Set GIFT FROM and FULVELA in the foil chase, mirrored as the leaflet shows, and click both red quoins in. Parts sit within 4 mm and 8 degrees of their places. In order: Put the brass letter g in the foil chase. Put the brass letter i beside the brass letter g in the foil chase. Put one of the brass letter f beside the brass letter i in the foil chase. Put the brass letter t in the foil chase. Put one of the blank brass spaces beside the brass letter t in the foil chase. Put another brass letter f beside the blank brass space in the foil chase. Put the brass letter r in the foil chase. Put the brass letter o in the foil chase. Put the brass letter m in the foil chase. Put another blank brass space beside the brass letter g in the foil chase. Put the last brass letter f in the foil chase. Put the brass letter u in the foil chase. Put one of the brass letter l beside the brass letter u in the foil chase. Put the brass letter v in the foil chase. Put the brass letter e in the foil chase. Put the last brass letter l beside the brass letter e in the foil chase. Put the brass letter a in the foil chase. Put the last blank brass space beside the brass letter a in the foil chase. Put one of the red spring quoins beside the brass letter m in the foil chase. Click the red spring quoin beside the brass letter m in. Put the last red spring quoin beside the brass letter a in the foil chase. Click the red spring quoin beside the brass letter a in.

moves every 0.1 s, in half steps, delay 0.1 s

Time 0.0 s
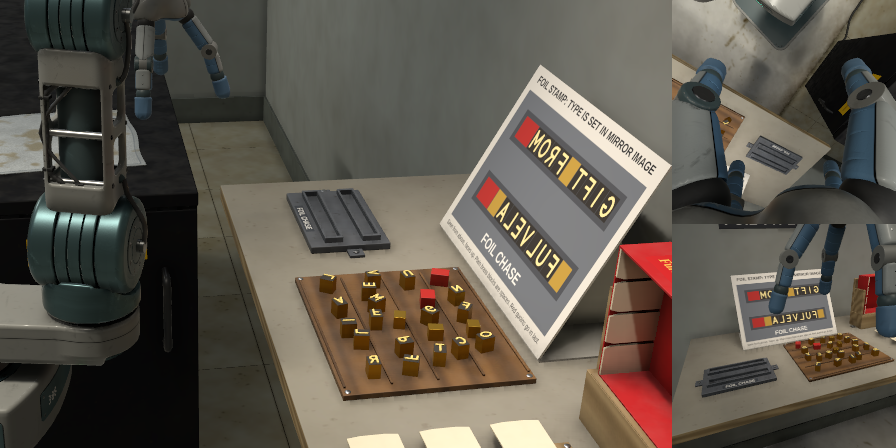C525 R441618612500600500498500600160t500407658i593500658m500593658r407500658e432577544

hold
B505500504
B516500515
B531501530
B544502543
B553502550
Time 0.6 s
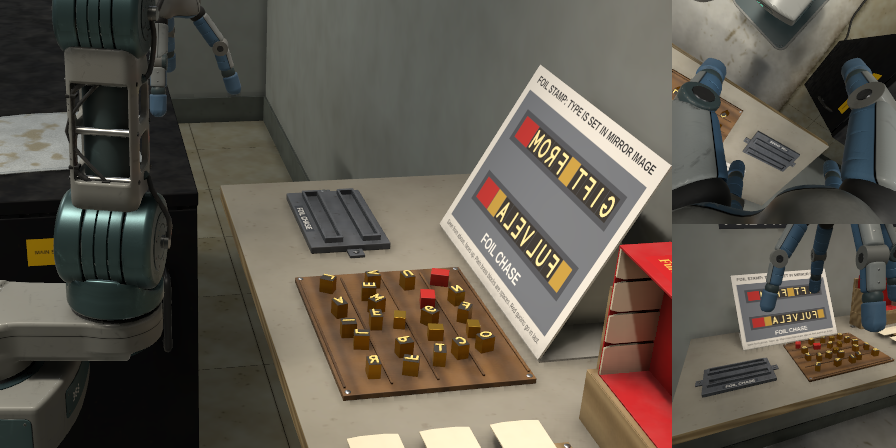C525 R446618616500600500492500600160t500407658i593500658m500593658r407500658e439577547

R501500502 B556503552
B554503550
B547502543
R497500499 B535501530
B520501517
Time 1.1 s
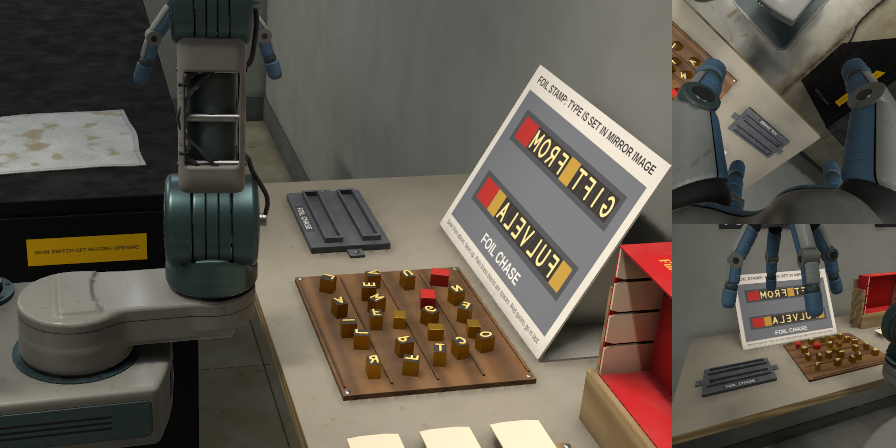C525 R458618630500600500475500597160t500407658i593500658m500593658r407500658e465577562

R496498497
hold
hold
hold
hold
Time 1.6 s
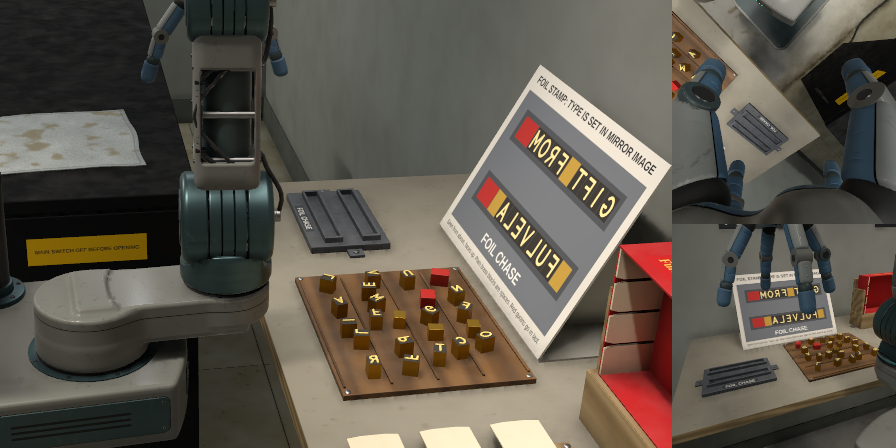C525 R460618632500600500473500596160t500407658i593500658m500593658r407500658e469577565

hold
R516508491500516500500
R537518480500536500500
R562530464500562500500
R580542451500582500500
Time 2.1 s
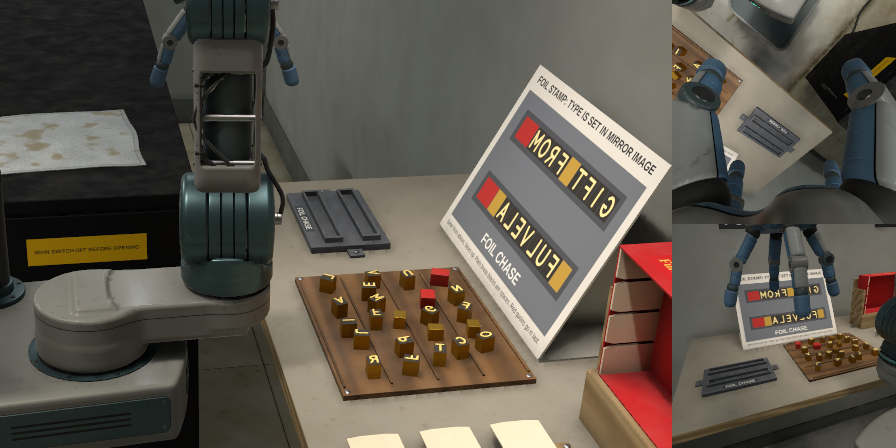C525 R465621629500600500490500600160t500407658i593500658m500593658r407500658e470577562

R596550443500598500500
R605554438500608500500
R610556438500612500500
R610558438500612500500
R611560437500612500500
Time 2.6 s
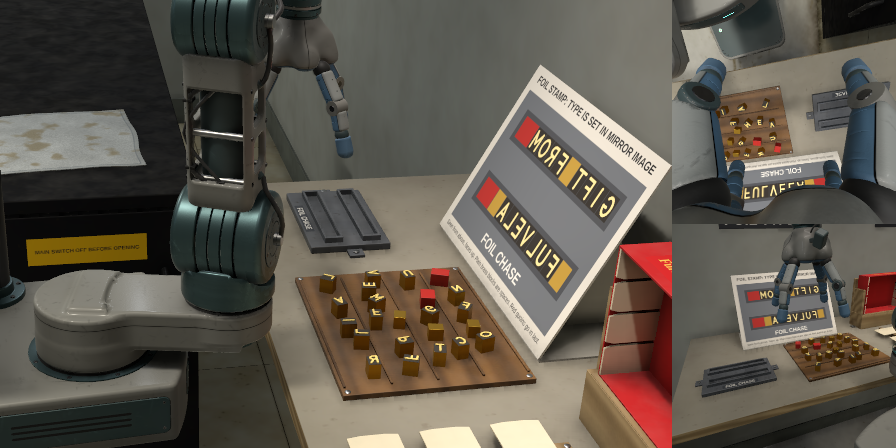C525 R492634614500600500575500566160t500407658i593500658m500593658r407500658e470577547

R610560435500612500500
R609556436501612497500
R608554439501610497500
R597550444501600497500
R582542455499584498500
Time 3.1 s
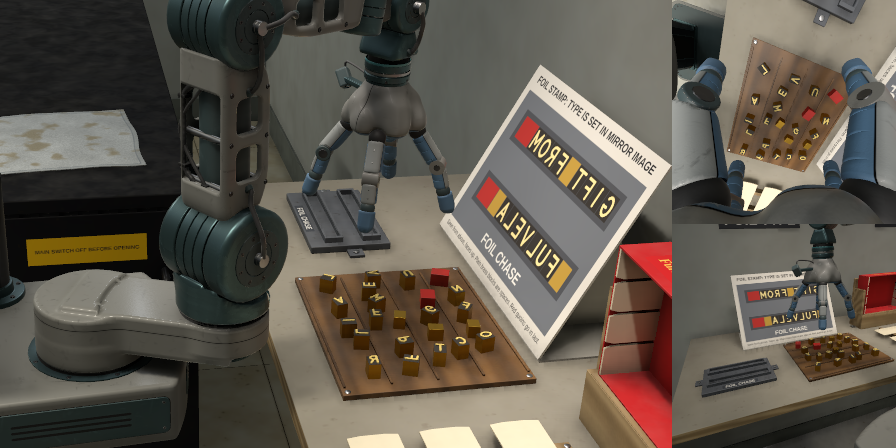C525 R520650597499600500595501470160t500407658i593500658m500593658r407500658e471577544

R558530468499560498500e525502504
R537518480499536498500
R518508490501518497500
hold
hold
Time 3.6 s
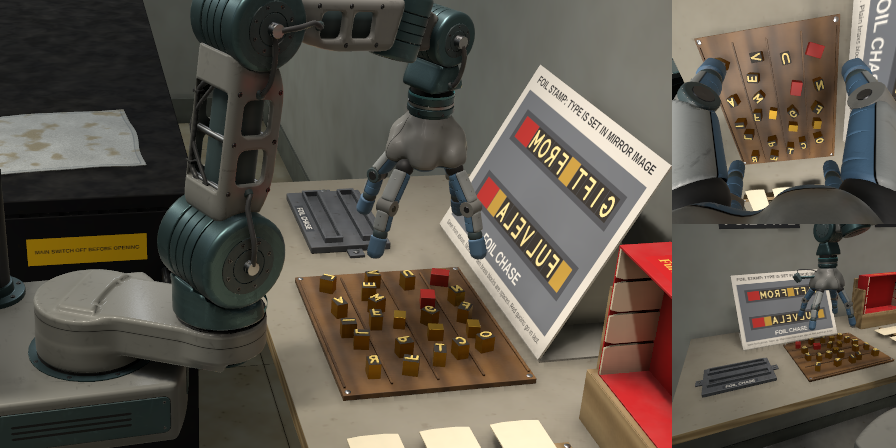C525 R532656590500600500576501435160t500407658i593500658m500593658r407500658e476577546

R498498501
hold
hold
Rt500509500i516500491m500498499r502500499
Rt500528506i520500489m500479506r521500506
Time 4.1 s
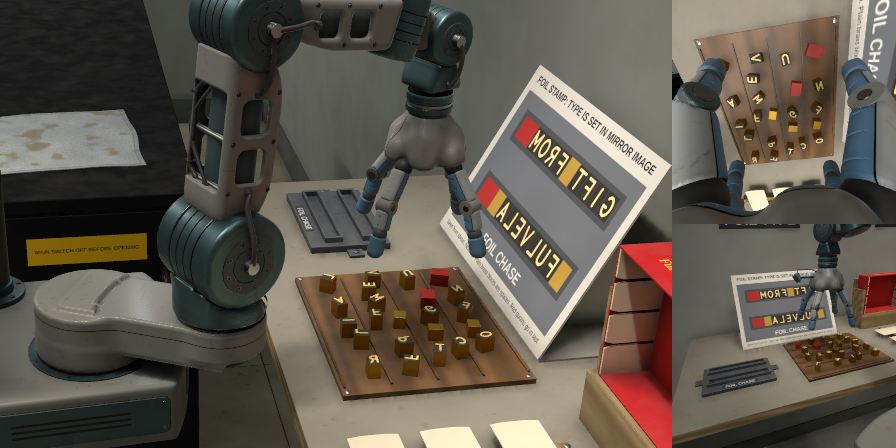C525 R532656590500600500576500435160t500407658i594500657m500593658r407500658e476577546

Rt500539506i519500488m500478506r522500506
Rt500539502i518500487m500478505r522500505
Rt500538496i516500487m500478503r522500503
Rt500533494m500478502r522500502
Rm500478501r522500501
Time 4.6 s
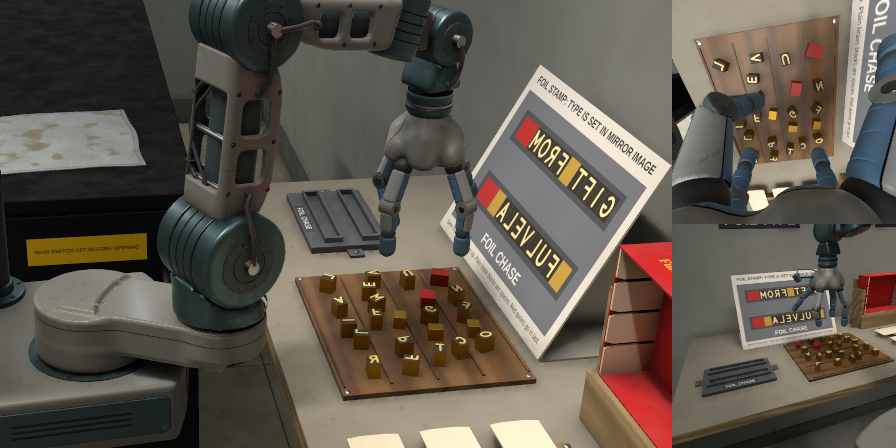C525 R532656590500600500576500435082t500462661i622500639m500564664r436500664e476577546

Rt500510498m500478499r522500499
Rm500478497r522500497
Rm500480497r521500496
Rm500485496r521500495
Rm500489496r520500494
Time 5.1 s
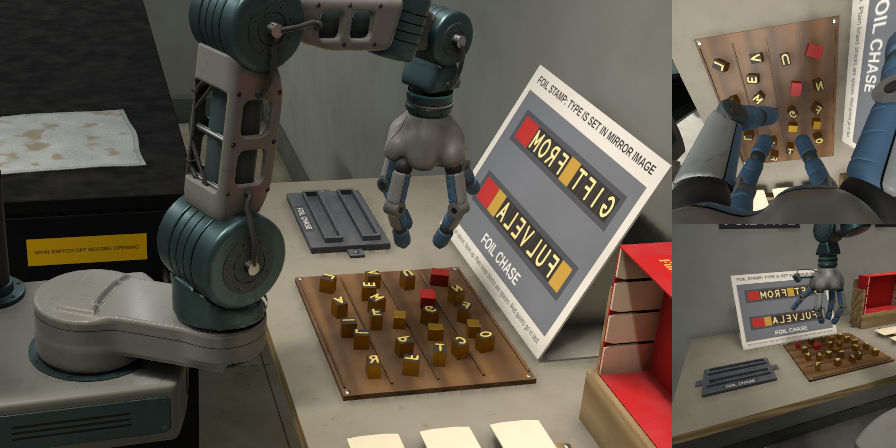C525 R532656590500600500576500435035t500478658i625500637m500532662r469500662e476577546

R503508496m500493496r520500492
R513544482500502500500m500495497r519500491
R522582465500506500500r518500490
R524594460500508500500r518500489
R520580466500506500500r517500488
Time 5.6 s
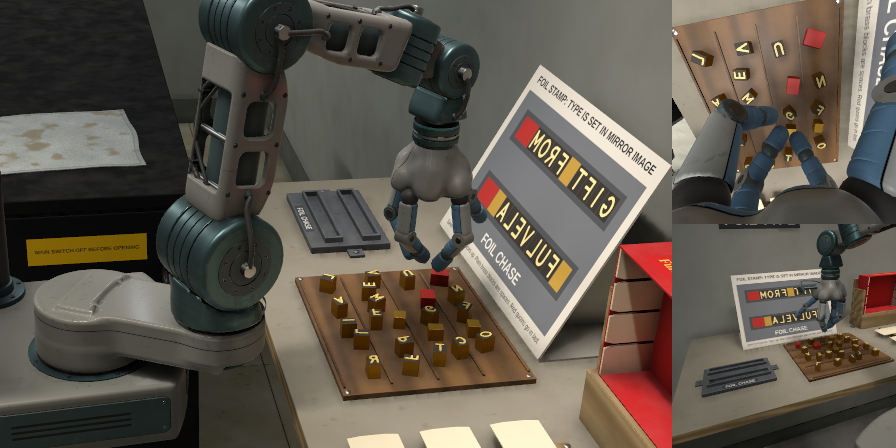C525 R535668585500600500574500433025t500478658i625500637m500523658r497500650e479578546

R512546480r516500487
Rr515500486
Rr512500487
Rr508500489
R501502502r504500492
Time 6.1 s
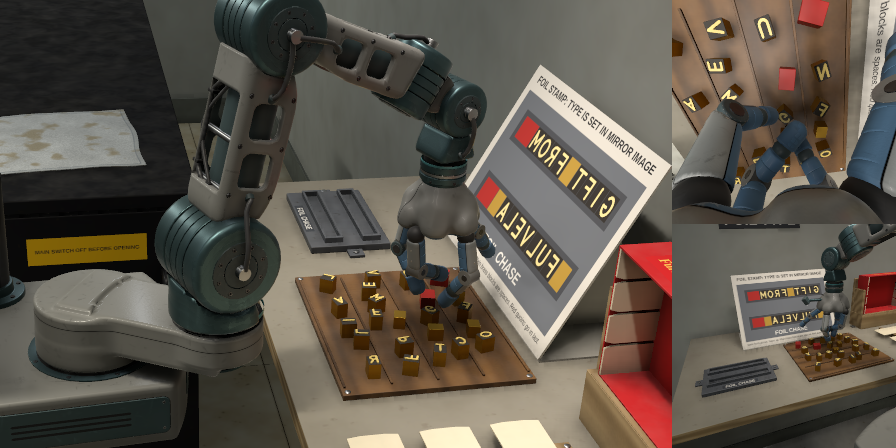C525 R537676582500600500573500432025t500478658i625500637m500522658r520500631e483579547

R500510500500502500500r502500493
R500520500500504500500r502500493
R500524500500504500500r502500493
R501522502r501500493
R500520500r501500493
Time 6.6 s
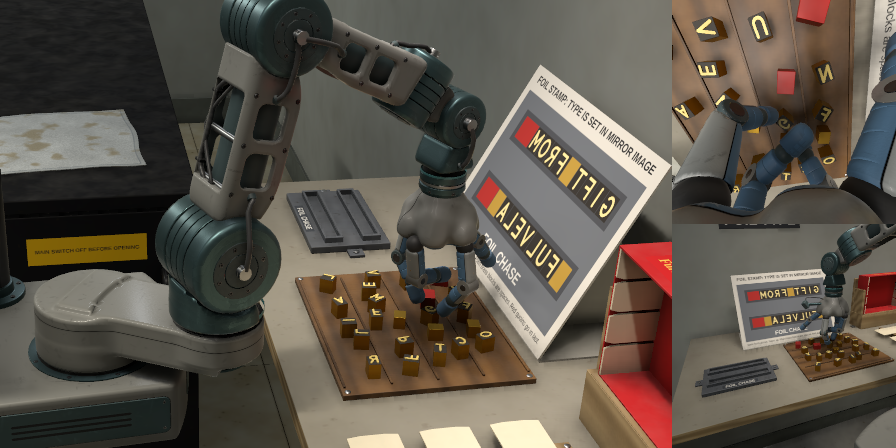C525 R537680582500600500571500430025t500478658i625500637m500522658r524500620e484579548

R500516500r501500493
Rr501500493
Rr500500493
R500500500r500500493
Rr500500493
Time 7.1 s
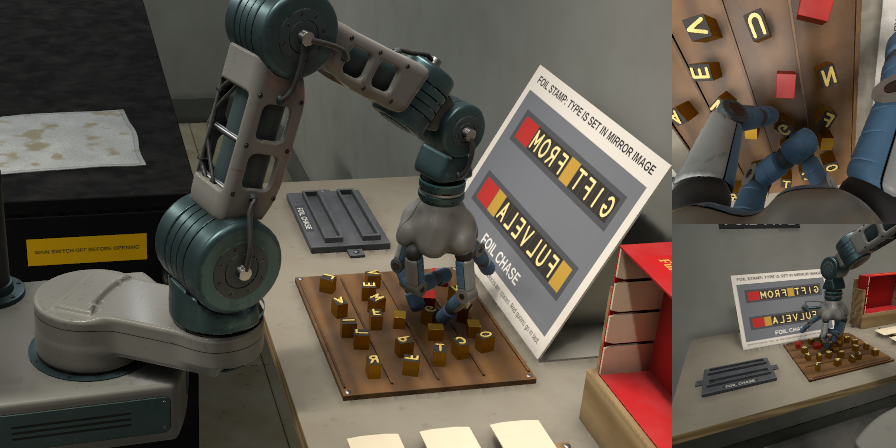C525 R537683582500600500571500430025t500478658i625500637m500522658r525500609e485580549

Rt500504500m500493500r499500493
Rr499500493
Rr499500494
Rt500502500
Rt500503499m500496499
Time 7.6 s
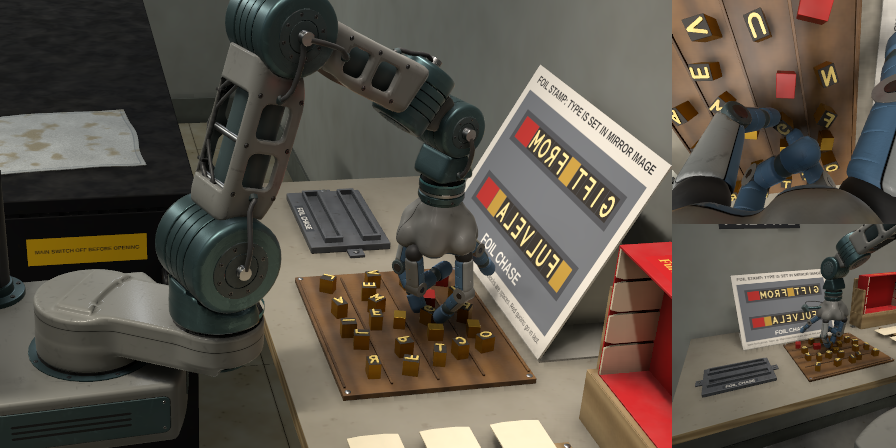C525 R537683582500600500571500430017t500481658i625500637m500517658r524500599e485580549

Rt500504499m500495498
Rt500505498m500493497
hold
Rt500506497m500492496
Rm500491495
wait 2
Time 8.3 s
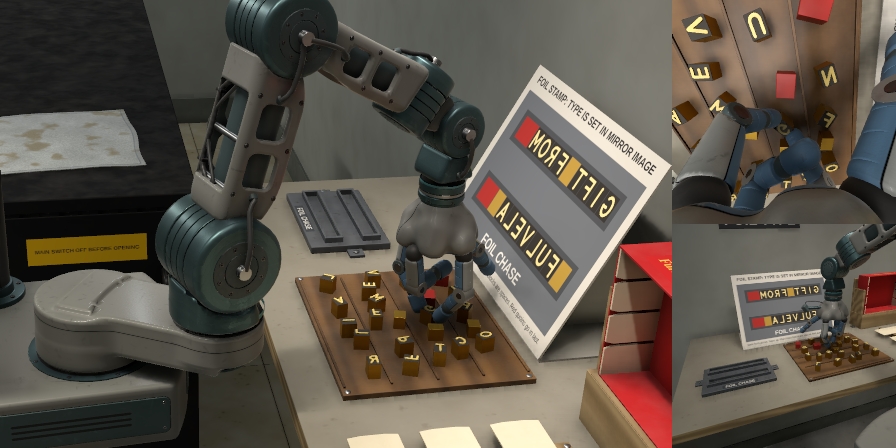C525 R537683582500600500571500430015t500482658i625500637m500517658r524500598e485580549

R500474500
R499452503
R493454517500492500500
R489468538500484500500
R482484567500472500500
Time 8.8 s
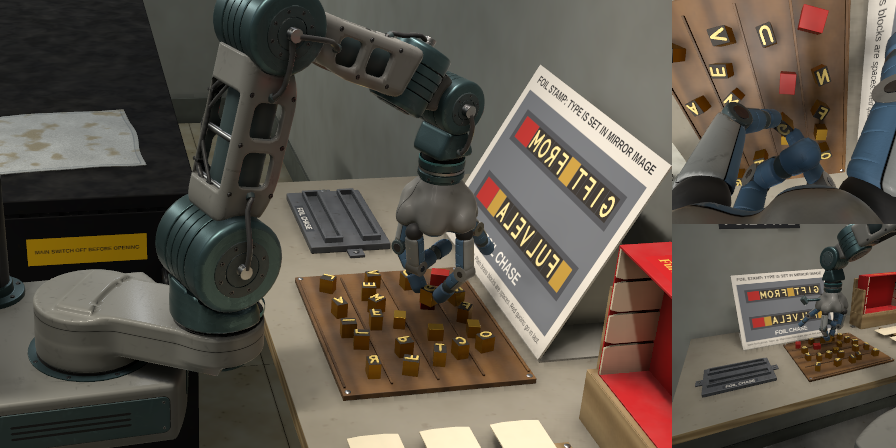C525 R536675584500600500574500433015t500482658i625500637m500517658r524500598e482579548

R476494589500462500500
R471500605500454500500
R468502616500450500500
R467500619500448500500
R468500620500448500500
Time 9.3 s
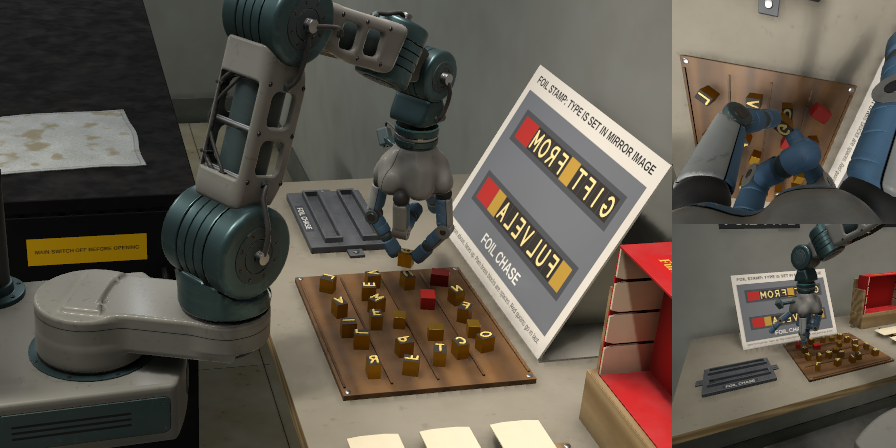C525 R529674610500600500594500466015t500482658i625500637m500517658r524500598e484580559

R468500620500448500500
R466500617500450500500e510522577
R469508606502456499500e508524569
R475514587502462499500
R484516561502472499500
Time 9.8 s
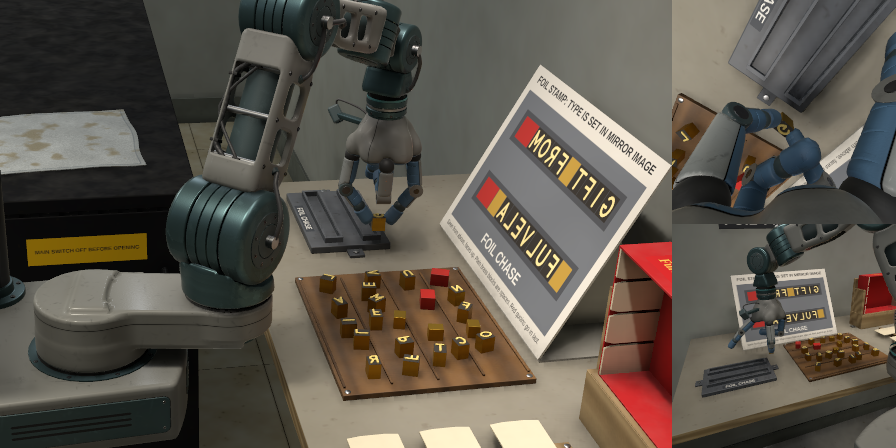C525 R521675640500600499600500510015t500482658i625500637m500517658r524500598e487584580

R490514540502484499500
R496508518
R498502505501498502500
hold
hold
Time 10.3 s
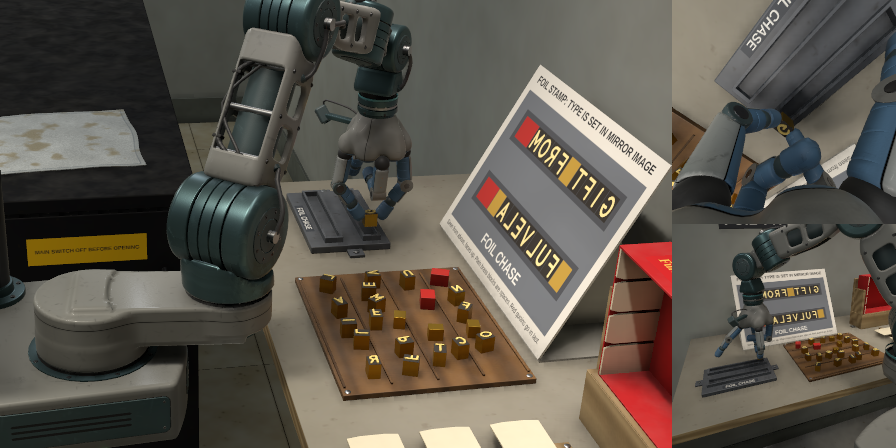C525 R519677648500600500598501521015t500482658i625500637m500517658r524500598e487587588

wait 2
R502502499
R499506498
R499510498
R499512498
R500512500
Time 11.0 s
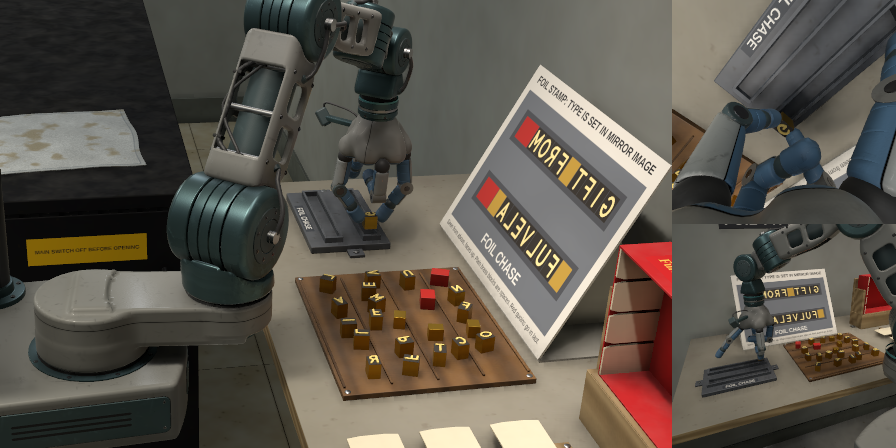C525 R519678647499600500598501521015t500482658i625500637m500517658r524500598e488587588

R500510500
R499510498
R501510497
R502506495
hold
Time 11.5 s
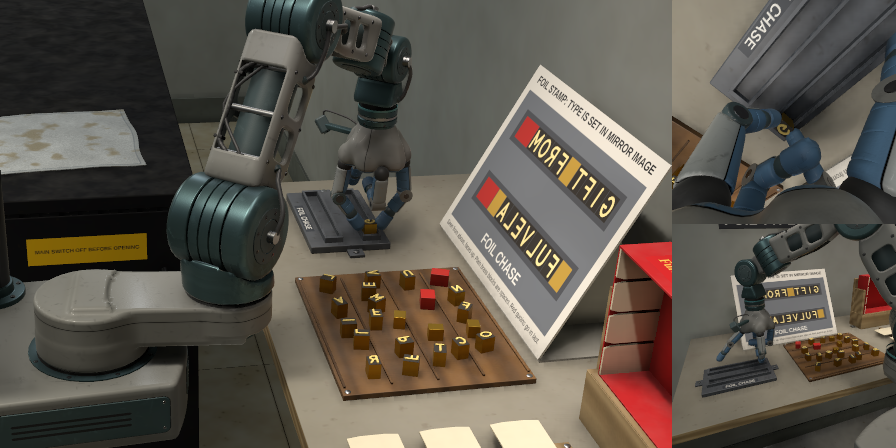C525 R519681647499600500598501521015t500482658i625500637m500517658r524500598e488588588

hold
hold
Rt500495500m500505500
Rt500492500m500508500
Rt500489500m500508499
Rt500496500m500505500
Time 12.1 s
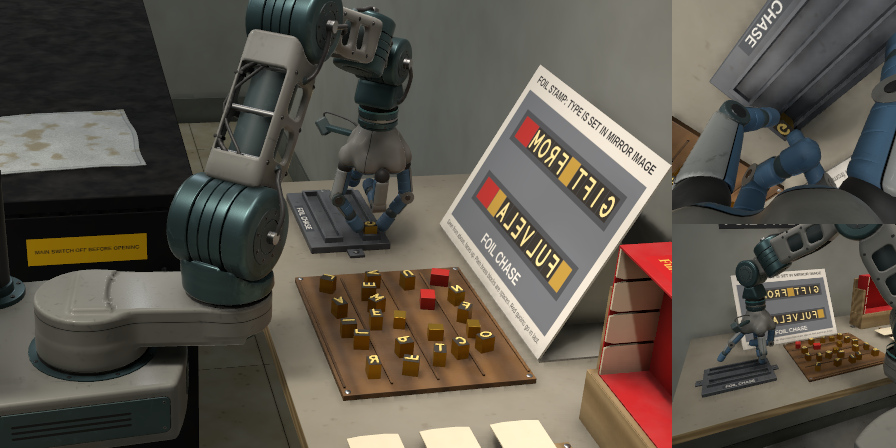C525 R519682647499600500598501521019t500480657i625500637m500519657r524500598e488588588

Rt500502500m500501500
Rt500505500m500498501
hold
Rm500498500
hold
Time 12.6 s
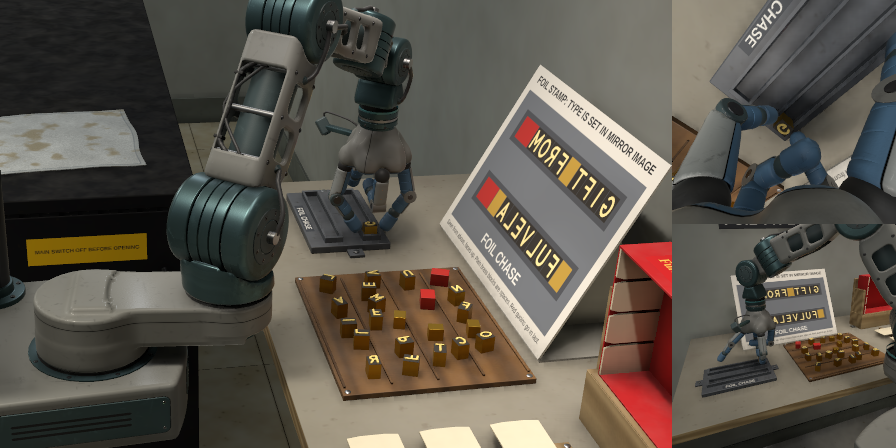C525 R519682647499600500598501521026t500477657i625500637m500523658r524500598e488588588

hold
R500482500
R500464496
R497464479
R495476457
R491490425500502500500
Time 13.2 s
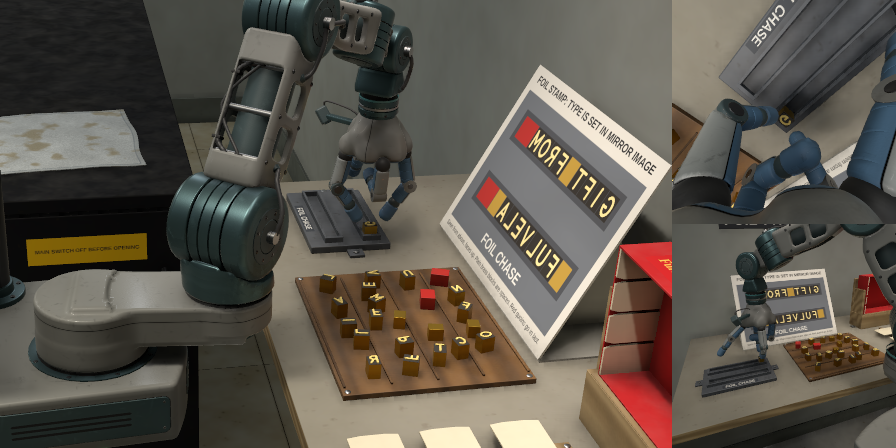C525 R519676645500600500598500521025t500478657i625500637m500522658r524500598e487586585

R486496400
R485498381500504500500
R483498370
R482500364498504501500
R481500362498504501500
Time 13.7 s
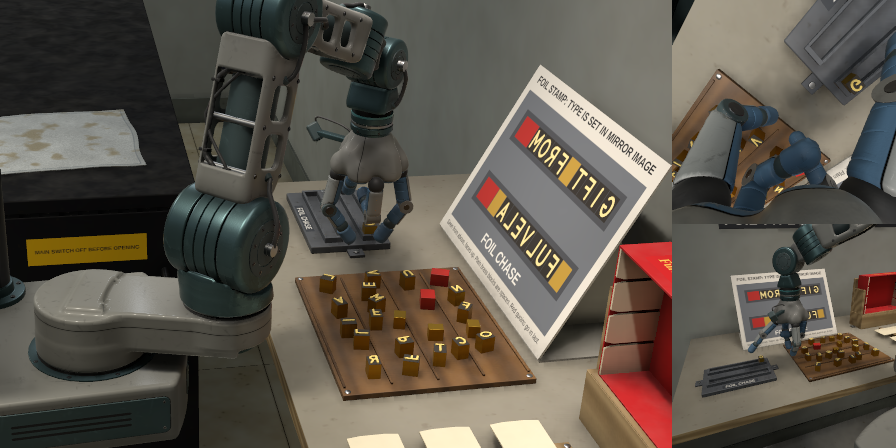C525 R515675618500600501598500519025t500478657i625500637m500522658r524500598e480579562

R481500362498504501500
R483500365
R485506381498502501500
R486512400498504501500
R490514428
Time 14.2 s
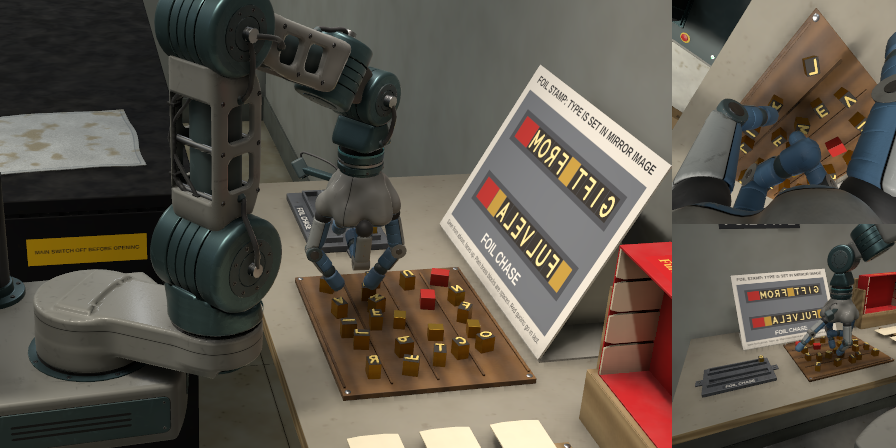C525 R510675583500600501599499516025t500478657i625500637m500522658r524500598e467577535

R496512455
R497508479
hold
hold
hold
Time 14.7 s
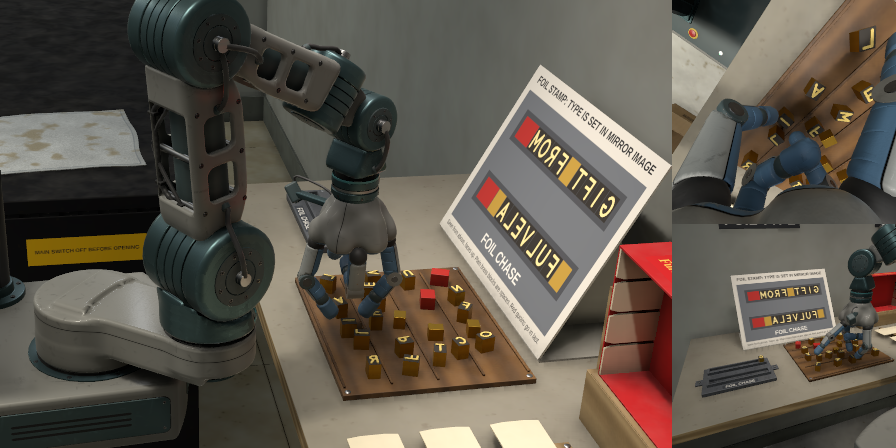C525 R509678572500600500599500514025t500478657i625500637m500522658r524500598e463577529

hold
R503512501500502500500e514498501
R503524501e522498506
R502524499e517500507
R500516500
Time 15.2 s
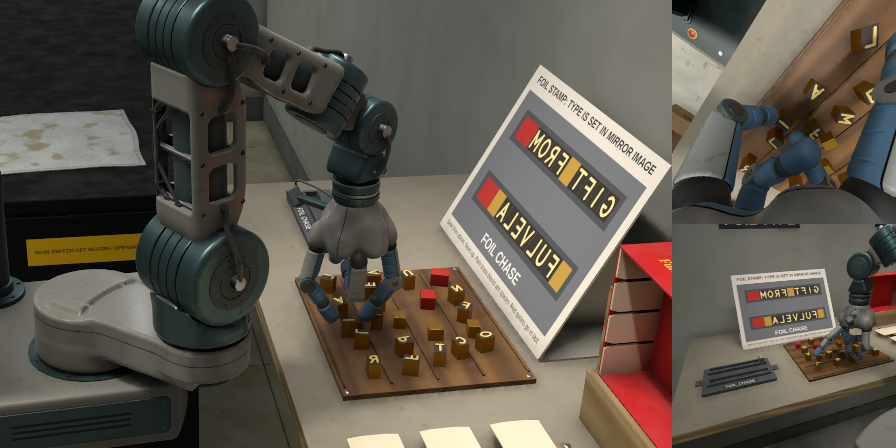C525 R509680572500600500599500514025t500478657i625500637m500522658r524500598e465577530

R499508498
R500504500
hold
hold
Rt500504500m500494500
